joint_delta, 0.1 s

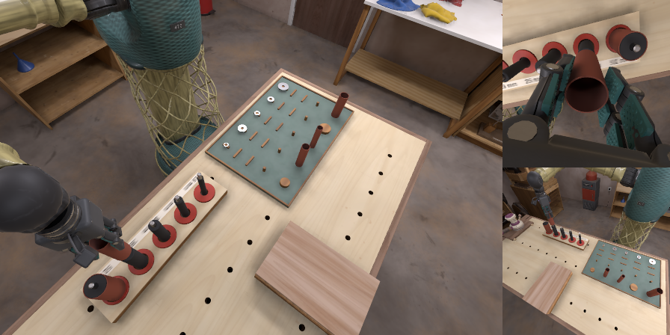R joints 120 60 58 85 -75 -86 -145, 788 -526 1158, 0 0 -100, -26 -97 0, 39. Torso joints 740. Base. Camera 1072 -382 1697, -37 35 -86, 63 78 4

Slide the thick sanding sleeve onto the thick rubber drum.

R492502494504498515503499 B500500500
